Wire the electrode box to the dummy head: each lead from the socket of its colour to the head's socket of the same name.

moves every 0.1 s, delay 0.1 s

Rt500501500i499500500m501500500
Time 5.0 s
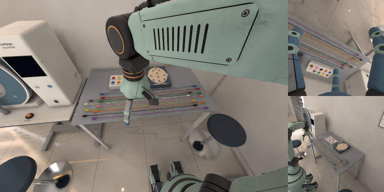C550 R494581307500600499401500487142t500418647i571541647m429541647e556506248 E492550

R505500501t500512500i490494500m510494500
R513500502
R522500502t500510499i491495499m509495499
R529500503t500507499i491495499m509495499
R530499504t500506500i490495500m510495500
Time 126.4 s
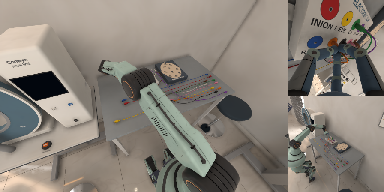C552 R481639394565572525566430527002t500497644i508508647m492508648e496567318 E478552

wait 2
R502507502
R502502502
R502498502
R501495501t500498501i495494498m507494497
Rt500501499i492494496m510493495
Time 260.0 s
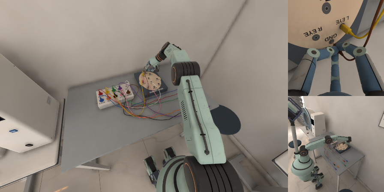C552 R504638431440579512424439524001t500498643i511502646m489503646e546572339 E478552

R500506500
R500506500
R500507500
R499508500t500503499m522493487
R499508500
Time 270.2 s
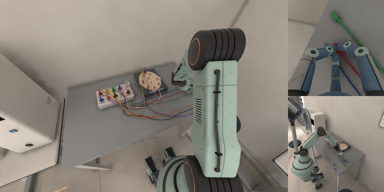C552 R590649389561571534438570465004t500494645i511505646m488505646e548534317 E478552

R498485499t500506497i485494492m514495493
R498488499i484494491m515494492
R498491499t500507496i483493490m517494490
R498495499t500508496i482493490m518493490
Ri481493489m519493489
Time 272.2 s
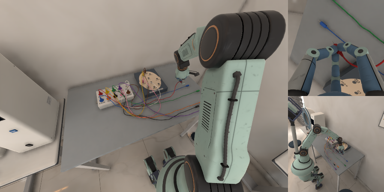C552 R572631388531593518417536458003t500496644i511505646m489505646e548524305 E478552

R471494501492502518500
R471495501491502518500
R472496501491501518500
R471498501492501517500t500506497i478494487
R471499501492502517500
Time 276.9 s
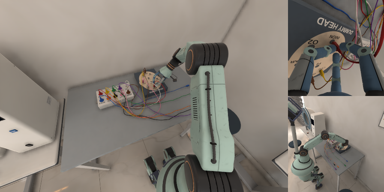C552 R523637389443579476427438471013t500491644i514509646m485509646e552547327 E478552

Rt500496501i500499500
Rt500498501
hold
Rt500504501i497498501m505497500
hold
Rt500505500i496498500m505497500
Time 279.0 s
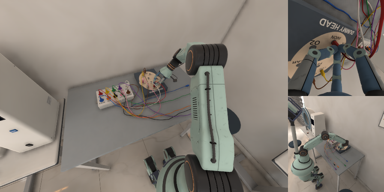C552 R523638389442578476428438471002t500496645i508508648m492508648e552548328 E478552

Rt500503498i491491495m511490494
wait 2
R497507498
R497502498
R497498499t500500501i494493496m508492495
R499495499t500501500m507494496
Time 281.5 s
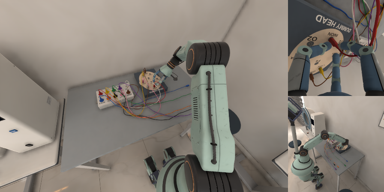C552 R523635389443579476427438471024t500480646i518510646m483510647e552546327 E478552

R515490503501500498500
R519490502503500494500
R522492500504500490500
R526493499505500486500
R529495498506500484500
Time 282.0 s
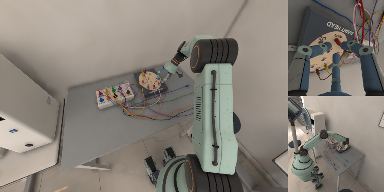C552 R534630390452586480421448468024t500480646i518510646m483510647e554543324 E478552

R530496497507500483500
R530498496507500482500
R530499496507500482500
R529500496507499483500
R530501495506500483500
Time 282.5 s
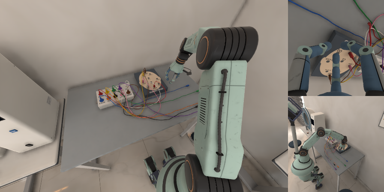C552 R551629389482598492409480463024t500480646i518510646m483510647e553533316 E478552

R529502495506500482500
R529503496507500482500
R529504495507500482500
R530506494507500482500
R530507494507500482500
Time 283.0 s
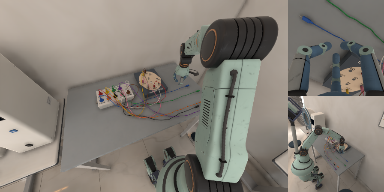C552 R568631387514599505408514463024t500480646i518510646m483510647e551526309 E478552

R528508494507500483500
R528508495507500483500
R527509495506500483500
R526510495506500483500
R523510495506500485500
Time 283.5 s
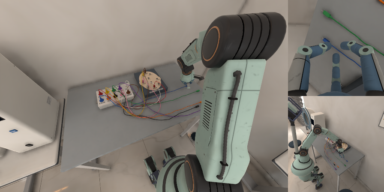C552 R583634384540590516417543466024t500480646i518510646m483510647e550524306 E478552

R520510496505500487500
R518510496504500488500
R515510497504500490500
R513510498503500492500
R511509499503500493500
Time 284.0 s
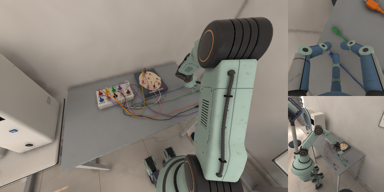C552 R595640383561575525430566471024t500480646i518510646m483510647e550527310 E478552

R508510499502500495500
R505510500
R503506500
hold
hold
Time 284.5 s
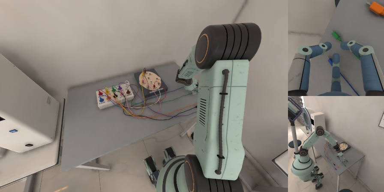C552 R599644382565571526434570473024t500480646i518510646m483510647e550530313 E478552

hold
R505501501
R511503502
R516506503500501500500
R518507504
R519509504500501500500
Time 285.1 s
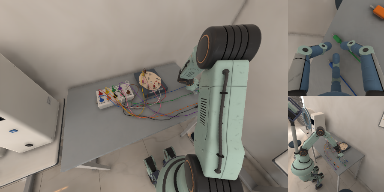C552 R602645383565571526434570473024t500480646i518510646m483510647e552532315 E478552

R517510504
R511511502
R504512501
R500510501
R500507500
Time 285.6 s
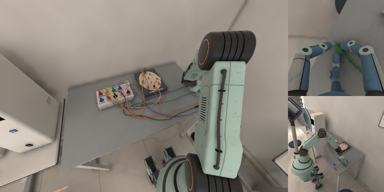C552 R610651385566571525434570474024t500480646i518510646m483510647e556536319 E478552

R500504500
hold
Ri500502501m499503501
Ri500503501m499504501
Rt500505500i497501501m503501501
hold
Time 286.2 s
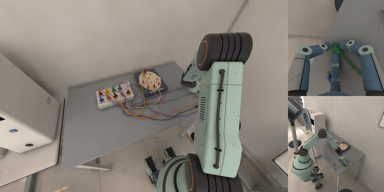C552 R610652385566571525434570474022t500480646i517508646m483507646e556537320 E478552

Rt500505500i496500501m504500501
Rt500505500i496500501m504500501
Rt500505500i496500500m504500500
Rt500505500i495500500m505499500
Rt500505500i500502500m501502500
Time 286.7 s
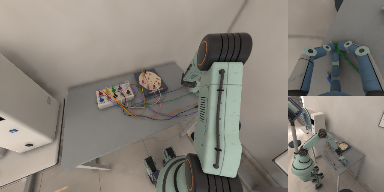C552 R610653385566571525434570474010t500488647i513505646m487505647e556537320 E478552

Rt500505500m500502500
Rt500503498i494499497m506499497
R500501500t500507495i487494493m513494493
Rt500512492i480490489m520490488
Rt500513492i480491488m520490487
Rm520491488
R500497500t500511494m520492488
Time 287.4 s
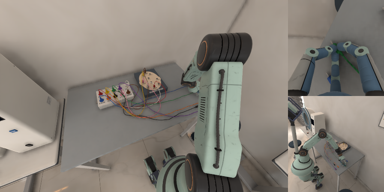C552 R610653385566571525434570474004t500493645i512504646m489504646e556537320 E478552

R500492500
R499487500t500509495
R499485500
R498485499
R498485499
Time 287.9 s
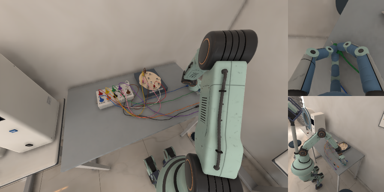C552 R610648385566571525434570474003t500495644i512504646m489504646e556535317 E478552

R497488499i479493488m521493487
R497491499
hold
R500499500
hold
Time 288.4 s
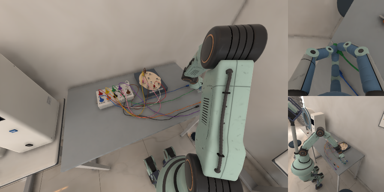C552 R608642384565571525434570474003t500495644i512504646m489504646e555531314 E478552

hold
hold
R498495500
R495489501499500502500
R492487502498500504500t500508496i478494487m522493487
R489488504497500506500
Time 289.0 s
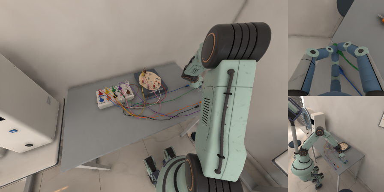C552 R607639385564573525432569473003t500495644i512504646m489504646e554530313 E478552

R484488505496499509500
R479488506495499511500i479494488m522494487
R475488507495499512500
R472488508494499514500t500507496
R468489509493499515500
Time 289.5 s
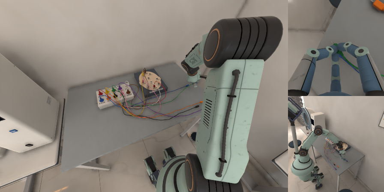C552 R596634387549585518422553467003t500495644i511505646m489504646e553526309 E478552

R466490509492498516500m522494487
R465492509492498517500
R464493509492499517500i478494487
R463494510492499517500
R463495510492498517500
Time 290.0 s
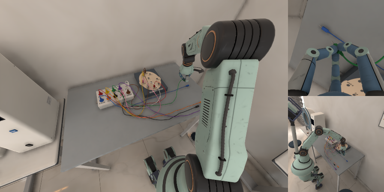C552 R575629392521598506411522459003t500495644i511505646m489505646e552528310 E478552

R464496509493498517500t500506497
R465498509492499517500
R465498509492499517500m523494487
R464499509492499517500
R463500509492499517500i478495487
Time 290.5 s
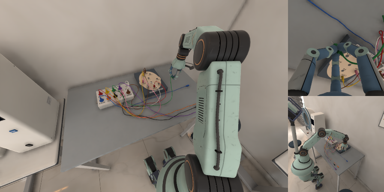C552 R554627396490599492411487456003t500495645i511505646m489505646e552536318 E478552

R464502509492499517500t500505497m523494486
R464503508492499517500
R464504508492499517500
R466506508493499516500
R469507507493499515500
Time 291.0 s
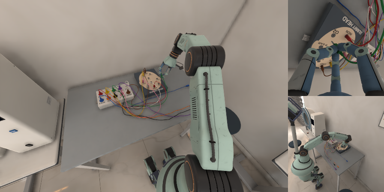C552 R533627400461589477421455458003t500495645i511505646m489505646e553550329 E478552

R472508506494499514500i477495487
R476509505495499512500
R479510503496500509500t500504498m524494486
R483511502497500507500
R489510501498500504500
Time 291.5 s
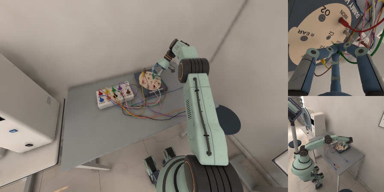C552 R519631403444577468433436462003t500495645i511505646m489505646e552566337 E478552

R494510500499500502500
hold
hold
R500500500m524495485
hold
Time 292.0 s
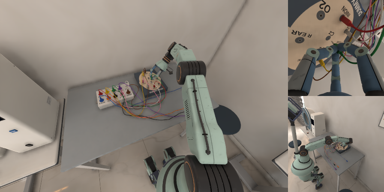C552 R517634403442574467435433463003t500495645i511505646m489505646e552570338 E478552

Rt500503498
R500503501501500500500i477495486
R500507501502500499500
R500507500
R500506500
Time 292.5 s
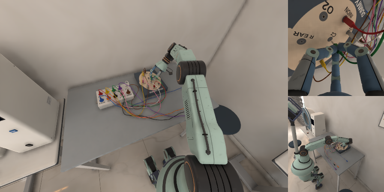C552 R517636403442575468435434462003t500495645i511505646m490505646e551570338 E478552

R500506500t500503499
R500506500
R500505500
R500506500i476495486
R500507500t500502499m524495485
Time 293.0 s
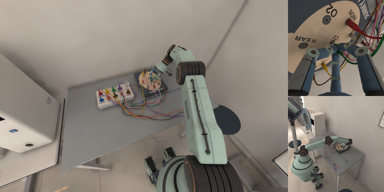C552 R517639403443575468435434462003t500495645i511505646m490505646e551571339 E478552

R499508500
R499508500
R500508500
R500508500
hold
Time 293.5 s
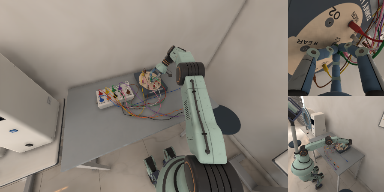C552 R517641403442575468435434462003t500496644i511507646m489506646e551572339 E478552

hold
R499504500i487496494m513496494
R499501500i499500500m501500500
R499497500t500498500i502501500m498501500
R499494500t500495500i503502500m497502500
R500491500
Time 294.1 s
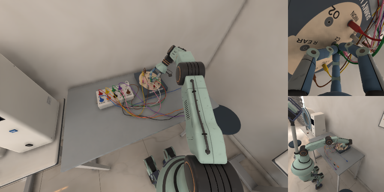C552 R517640403443575468435434462007t500495644i513508647m487507647e551572339 E478552

R501491500
R501494500t500495501m501500500
Rt500494502i499499500m501499500
Rt500494502m500499500
Ri500499500
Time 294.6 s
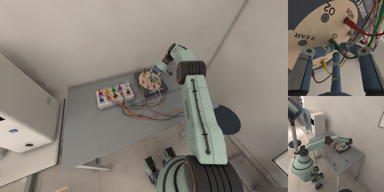C552 R517637403443576468435434462014t500487645i514509646m487508646e551570338 E478552

Rt500503501i496497500m504498500
hold
Rt500504500m504498500
Rt500505500i496498500m504497500
Rt500505500i496498500m504497500
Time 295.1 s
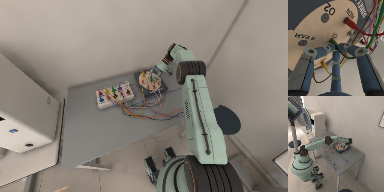C552 R517637403443575468435434462008t500489647i511506646m490506646e551570338 E478552

Rt500505500i496498500m502499500
Rt500501499i498499498m503499498
R500503500t500504497i493496495m508496495
R500505500
R500506500t500505498i492495496m508495496
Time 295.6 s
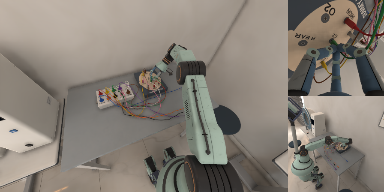C552 R517637403443575468435434462002t500494646i509505646m492505646e551570338 E478552

R500507500t500502500i495497498m505496498
R500509500t500501500m505496498
R499511500
R499512500t500503498i492493496m508493495
R499513500m508492495
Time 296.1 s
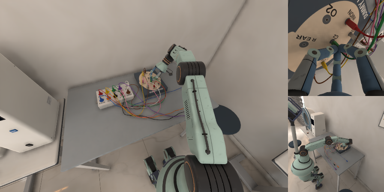C552 R517638403442575468435434462003t500495646i509508647m491508647e552571339 E478552

R498513499
R499513499
hold
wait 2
R497507499
R497503499
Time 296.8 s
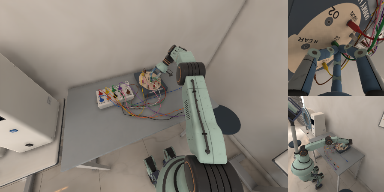C552 R518639404442575468436434462003t500497644i508509647m490509647e552572339 E478552

R498499500
R499496500t500499500i496495497m506494497
R499496500
Rt500501500i496497498m505497498
hold
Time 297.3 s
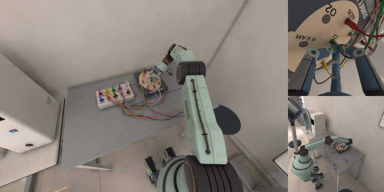C552 R517638403443575468435434462000t500494645i508505646m492504646e551571338 E478552

hold
hold
Rt500498500i500499499m501499498
Rt500491500i505503499m495503499
Rt500487501i509505500m491505500
Rt500488501
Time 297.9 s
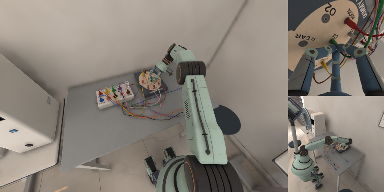C552 R517637403443575468435434462006t500489646i510506646m490505646e551571338 E478552

Ri506503501m494504501
hold
Rm499501500
hold
R500499500
R500496500
R502494501
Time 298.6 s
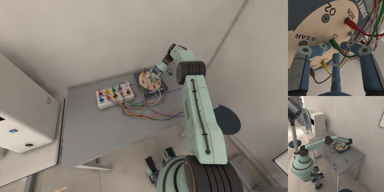C552 R517637403443575468435434462024t500480647i517510647m483510647e551570338 E478552

R505493501
R510491501
R515489499501500498500
R520490494503501494500
R523491488505501490500
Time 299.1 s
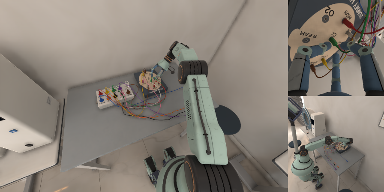C552 R521633403444576469434435462024t500480647i517510647m483510647e553569338 E478552

R525492482506501486500
R527494478507501484500
R528496476508501482500
R527498474508501482500
R526499474508501482500
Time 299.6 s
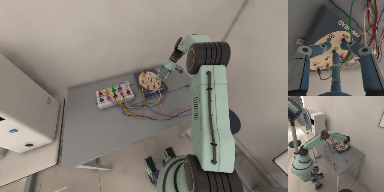C552 R536630394464591480420459457024t500480647i517510647m483510647e552543325 E478552

R526500474507501482500
R525501473507501483500
R524502473508501483500
R524502473508502482500
R524503473507502482500
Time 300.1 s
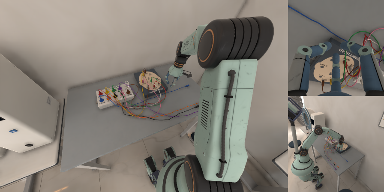C552 R551631380494600496411493455024t500480647i517510647m483510647e549525307 E478552

R524505473507501483500
R524506473507501483500
R523506473507502483500
R522506474507502484500
R521507476507501485500
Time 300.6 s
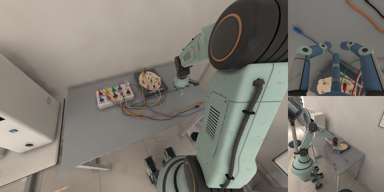C552 R564633367523597508412524459024t500480647i517510647m483510647e546516294 E478552

R518507479506501486500
R516508480505502487500
R516508482505501488500
R516508483505501489500
R514508484505501489500
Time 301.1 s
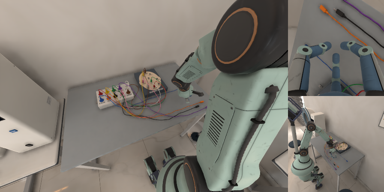C552 R576637354549585520422553466024t500480647i517510647m483510647e545514289 E478552

R512508486504501490500
R511508488504501492500
R510509490503501493500
R509509492502501494500
R506509495502501496500
